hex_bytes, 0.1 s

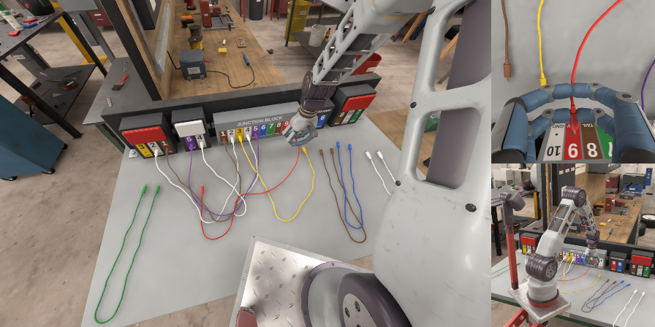R 210 512 467, -1 100 2, -98 -1 -21, 0, tips 18 -7 130, 18 5 130, -18 11 128, -18 -10 129. Base. Head 16 55. Camera 594, 0 82 57, 100 0 0

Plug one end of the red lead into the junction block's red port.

7EF7F8894800800800FFF800800800800800800800800800800800800800800800800800
